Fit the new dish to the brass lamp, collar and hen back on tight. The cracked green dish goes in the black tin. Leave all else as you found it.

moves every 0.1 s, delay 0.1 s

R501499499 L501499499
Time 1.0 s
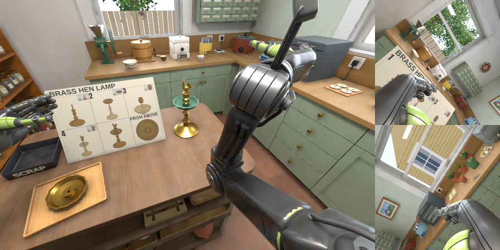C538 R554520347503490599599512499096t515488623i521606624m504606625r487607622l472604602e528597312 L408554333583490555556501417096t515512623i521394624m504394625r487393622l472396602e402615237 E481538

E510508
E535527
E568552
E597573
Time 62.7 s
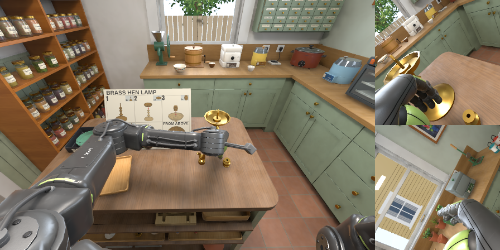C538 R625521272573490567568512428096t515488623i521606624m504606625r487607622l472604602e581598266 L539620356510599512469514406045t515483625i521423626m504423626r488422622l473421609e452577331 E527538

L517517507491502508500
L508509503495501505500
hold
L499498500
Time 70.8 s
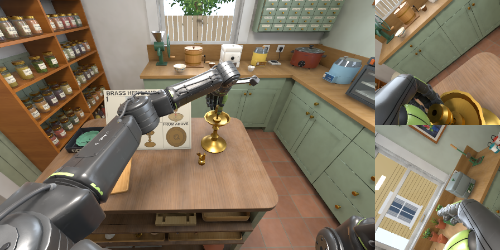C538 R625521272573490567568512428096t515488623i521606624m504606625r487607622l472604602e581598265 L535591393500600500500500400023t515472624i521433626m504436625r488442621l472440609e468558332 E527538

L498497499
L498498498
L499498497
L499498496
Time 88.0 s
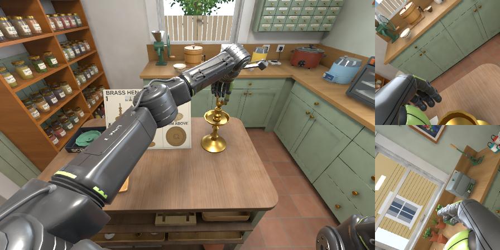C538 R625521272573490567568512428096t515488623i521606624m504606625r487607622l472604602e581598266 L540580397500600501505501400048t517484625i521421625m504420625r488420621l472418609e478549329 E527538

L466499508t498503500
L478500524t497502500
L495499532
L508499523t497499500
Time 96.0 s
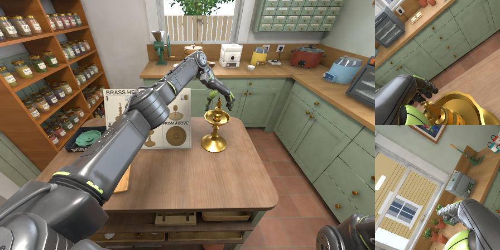C538 R625520272573490567568512428096t515488623i521606624m504606625r487607622l472604602e581597266 L535588393500600500400500494096t516510624i521397625m504396625r488400623l473401605e475552331 E527538

L499471498501491500500
L498461498501488500500
L498462496501488500500
L497469494501490499500e487489502
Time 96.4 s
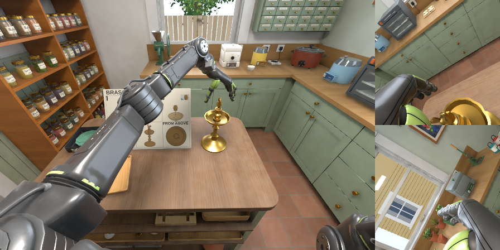C538 R625520272573490567568512428096t515488623i521606624m504606625r487607622l472604602e581597266 L535574393500600501402500478096t515512623i521396625m504394625r487394621l472399604e470547332 E527538

L494478490502493498500e475498503
L489484484504495496500e461507505
L486490479505495495500e456511504
L484491475506494495500
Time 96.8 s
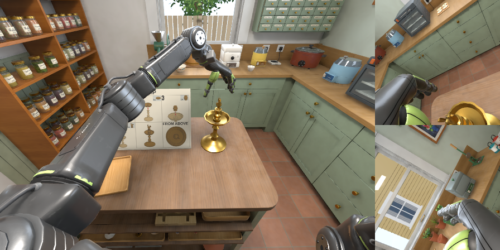C538 R625521272573490567568512428096t515488623i521606624m504606625r487607622l472604602e581598266 L531567387505600506405506469096t515512623i521396625m504394625r487394621l472399604e453549333 E527538

L483493470508493494500
L481493466509492493500
L479494462509492492500
L478495461509492492500
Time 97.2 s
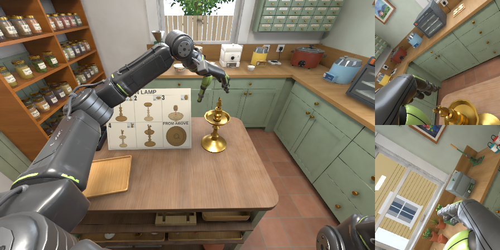C538 R625520272573490567568512428096t515488623i521606624m504606625r487607622l472604602e581597266 L523564374513597521411521459096t515512623i521396625m504394625r487394621l472399604e431554330 E527538

L482495466507493494500
L488494475504496496500
L495496487502498498500
L499498495
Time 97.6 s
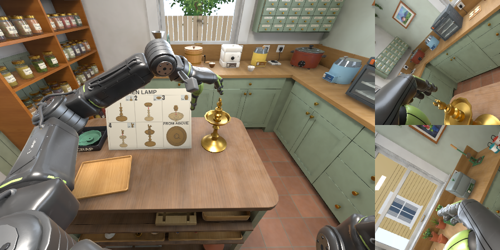C538 R625520272573490567568512428096t515488623i521606624m504606625r487607622l472604602e582597266 L517563364518594530416530455096t515512623i521396625m504394625r487394621l472399604e421556327 E527538

hold
hold
hold
hold
hold
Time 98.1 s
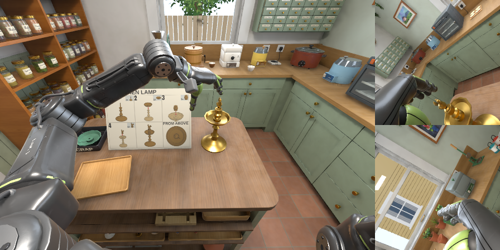C538 R625520272573490567568512428096t515488623i521606624m504606625r487607622l472604602e581597266 L517563363518594530416530455096t515512623i521396625m504394625r487394621l472399604e420556326 E527538

L502499498
hold
hold
hold
L500498498
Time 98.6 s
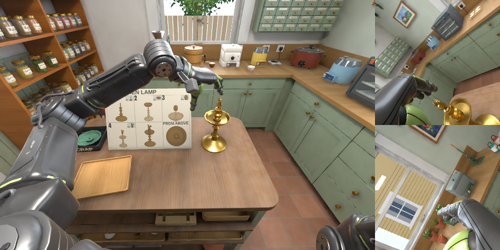C538 R625520272573490567568512428096t515488623i521606624m504606625r487607622l472604602e581597266 L517563363518594529416530455096t515512623i521396625m504394625r487394621l472399604e421556326 E527538

hold
hold
hold
hold
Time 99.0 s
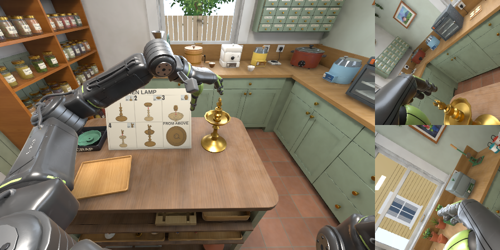C538 R625520272573490567568512428096t515488623i521606624m504606625r487607622l472604602e581597266 L517562363518594530416530455096t515512623i521396625m504394625r487394621l472399604e421555326 E527538

hold
hold
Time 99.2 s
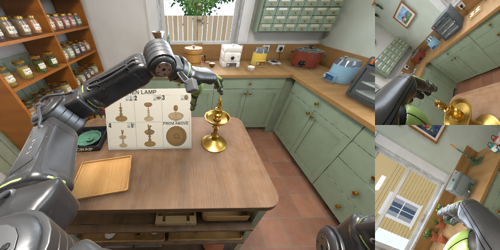C538 R625520272573490567568512428096t515488623i521606624m504606625r487607622l472604602e581597266 L517562363518594530416530455096t515512623i521396625m504394625r487394621l472399604e421555326 E527538

hold
hold
hold
hold
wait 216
done
